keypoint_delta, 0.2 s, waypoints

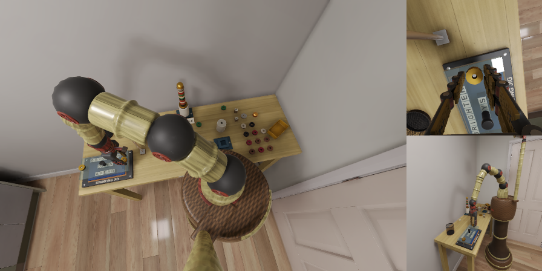R -467 979 315, 1 100 -1, -1 -1 -100, 40. Camera 1070, 1 90 43, 100 -1 0

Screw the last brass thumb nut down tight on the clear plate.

R499500499506500491498501513
